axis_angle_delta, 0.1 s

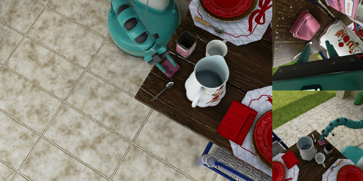R 473 480 74, 9 73 -68, -69 54 49, 50. Camera 933 729 1488, -19 -22 -96, -51 85 -9

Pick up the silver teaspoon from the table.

position: 1.7 1.2 0.0; rotation: 0.21 0.69 -0.69 22.4; gripper: 3.6
